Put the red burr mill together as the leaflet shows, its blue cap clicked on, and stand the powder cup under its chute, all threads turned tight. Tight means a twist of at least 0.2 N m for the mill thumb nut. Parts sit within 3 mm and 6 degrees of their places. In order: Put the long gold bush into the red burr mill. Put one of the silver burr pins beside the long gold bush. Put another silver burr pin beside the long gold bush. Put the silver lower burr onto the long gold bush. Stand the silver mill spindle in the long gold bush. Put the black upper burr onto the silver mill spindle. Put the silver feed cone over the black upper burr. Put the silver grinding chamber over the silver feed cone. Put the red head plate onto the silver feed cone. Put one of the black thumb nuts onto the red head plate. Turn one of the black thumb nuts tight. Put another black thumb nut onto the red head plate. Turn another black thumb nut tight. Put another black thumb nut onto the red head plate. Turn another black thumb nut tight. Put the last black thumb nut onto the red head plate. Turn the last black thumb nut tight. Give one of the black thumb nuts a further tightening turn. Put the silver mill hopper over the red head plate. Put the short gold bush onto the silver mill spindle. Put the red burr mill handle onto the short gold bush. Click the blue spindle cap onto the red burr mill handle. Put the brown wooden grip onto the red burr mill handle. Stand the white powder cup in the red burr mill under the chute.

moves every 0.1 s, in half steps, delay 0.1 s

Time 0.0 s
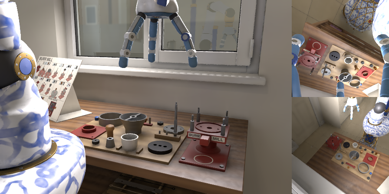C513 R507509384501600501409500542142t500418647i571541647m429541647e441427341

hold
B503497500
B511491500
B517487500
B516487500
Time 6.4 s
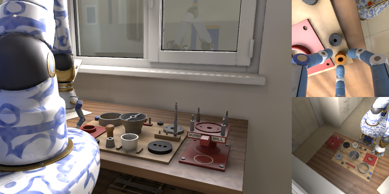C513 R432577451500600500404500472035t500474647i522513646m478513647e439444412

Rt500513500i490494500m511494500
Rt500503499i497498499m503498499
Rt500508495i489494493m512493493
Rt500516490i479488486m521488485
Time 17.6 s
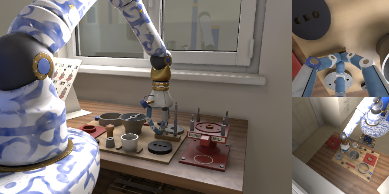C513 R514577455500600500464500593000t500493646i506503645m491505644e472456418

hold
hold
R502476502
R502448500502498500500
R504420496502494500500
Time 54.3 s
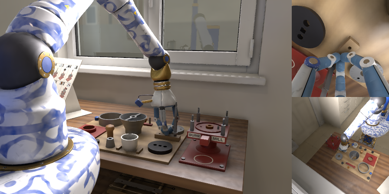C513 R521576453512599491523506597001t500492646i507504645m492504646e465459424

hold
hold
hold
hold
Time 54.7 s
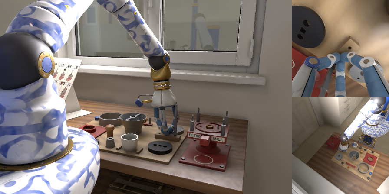C513 R521576453512599491523506597001t500492646i507504645m492504646e465459424

hold
hold
R500480500
R500458500
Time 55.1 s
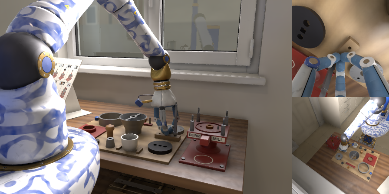C513 R521576453512599491523506597001t500492646i507504645m492504646e465458423

R500432498
R502414498
R502404498500510500500
R506404496500522500500
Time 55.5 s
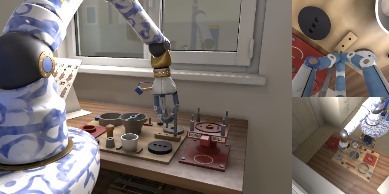C513 R521560452512599491524505597001t500492646i507504645m492504646e461449416

R513422485498548500500
R522442476498574502500e496500500
R534464469498586502500e507512511
R543482462498590500500e519520517
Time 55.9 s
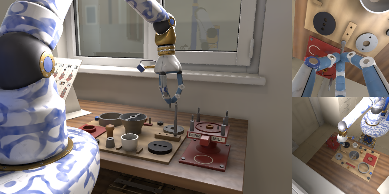C513 R524545448507599488561505579001t500492646i507504645m492504646e461448415

R549502462498590500500
R549516466500588500500
R550526470500588500500
R548530474500586500500
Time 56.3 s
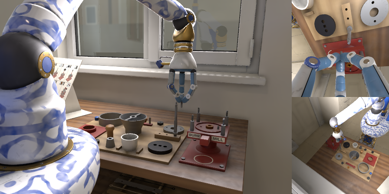C513 R535547440496599486599506516001t500492646i507504645m492504646e469455419

R550536478500586498500
R551540480500578498500
R541538487500552500500
R530532494502522500500
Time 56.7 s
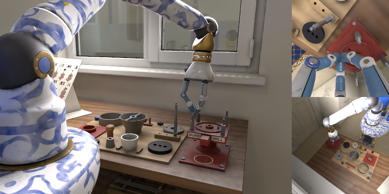C513 R544554436489599489594506465001t500492646i507504645m492504646e479464422

R516518497502508498500
R506506498500502498500
R500500500
hold
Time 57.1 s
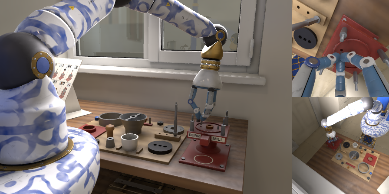C513 R547557436489599490591506459001t500492646i507504645m492504646e481466422

hold
R500502500
R500506500
R498508500e496508506
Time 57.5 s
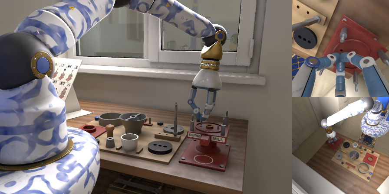C513 R547558436489599490591506460001t500492646i507504645m492504646e481466422

R498508500
R500510500
R502510500
R500510500
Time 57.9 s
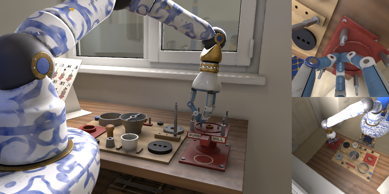C513 R547560436489599490591506460001t500492646i507504645m492504646e481468423

R500508500
R500508500
R500508500
R500506500
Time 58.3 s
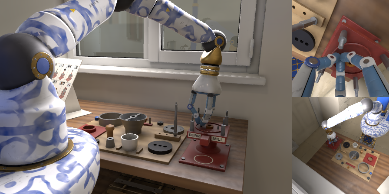C513 R547562436489599490591506460001t500492646i507504645m492504646e481469424

Rt500508496i491495495m510495494
Rt500503498i497498498m503498498
R500498500t500499500i501500500m499500500
Ri501501500m499500500
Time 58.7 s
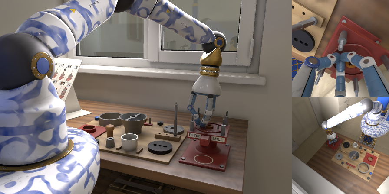C513 R547562436489599490591506460003t500491646i508504646m491505646e482469424

Rt500498500i501501500m499501500
Rt500498500i502501500m498501500
Rt500497500i503501500m498502500
Rt500497500i502501500m498501500
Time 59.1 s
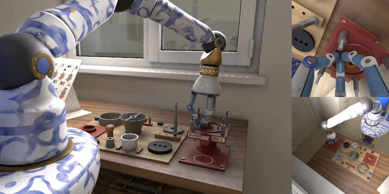C513 R547562436489599490591506460008t500488646i510505646m489507646e482469424

Rt500497500i502502500m498501500
Ri502502500
Ri502502501
R500496500
R500488500i501500501
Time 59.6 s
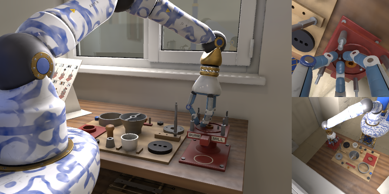C513 R547562436489599490591506460013t500485646i513508646m488507646e481469424

R500476500
R498464500
R498454500
R496452506500498500500
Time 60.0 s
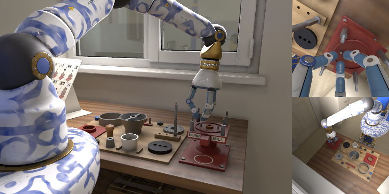C513 R547553436489599490591506460013t500485646i513507647m487507646e480465422

R493452515500496500500t500496501i503502500m497502501
R484462529502490498500t500491501i507505500m492505501
R475470544504484498500t500486500i512507500m487507500
R470484555504478498500t500483500i515509500m485509500
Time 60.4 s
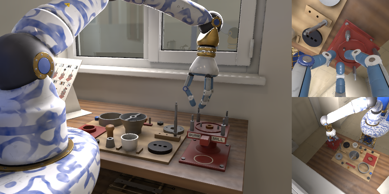C513 R544546442491599491594505466028t500477647i519511647m481511647e476461421

R469494561504474496500t500482500i516509500m484509500
R469506559504472496500t500482500i517510500m483510500
R467514559506470498500t500482500i517510500m483510500e475506516
R468524557508470497500t500486500i513508500m487508500
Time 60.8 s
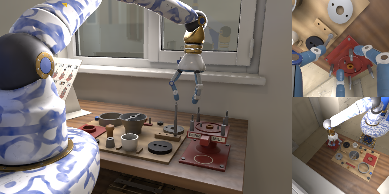C513 R537547455496600493599503487073t500455647i538522647m462522647e470462424

R472530554508470497500
R474540548506470498500
R477546542506472496500
R481552536508474497500i501500500
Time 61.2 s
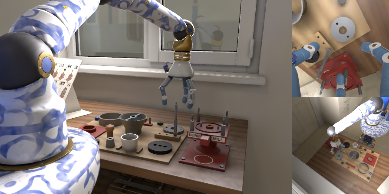C513 R531555466499600496600501509090t500447647i546527647m455527647e468465427

R484556527508476499500
R489554517506482500500
R493546511504488498500
R496536504
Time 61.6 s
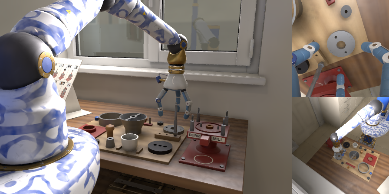C513 R529567471500600500597500523090t500447647i546526647m454527647e468469429

R500526502
R500512500
R500504500
hold
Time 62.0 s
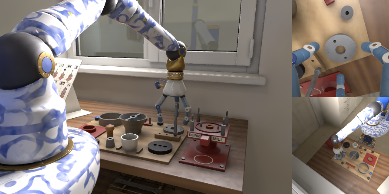C513 R529570471501600500597499524090t500447647i546526647m454527647e469470430

hold
R500514498
R502528498500502500500
R502536500
R500536500
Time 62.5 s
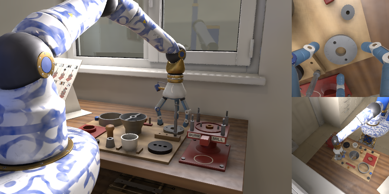C513 R529574471501600500597499523090t500447647i546526647m454527647e470473431

R500530500
R500520500
hold
R500502500
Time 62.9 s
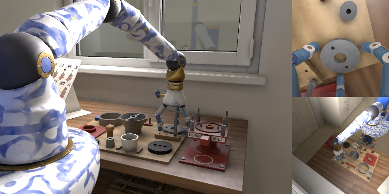C513 R529580471501600500597499523090t500447647i546526647m454527647e471475432

hold
Rt500505500i495497500m504497500
Rt500511500i491495500m509494500
Rt500511500i490494500m510494500
Rt500502499i497498499m503498499
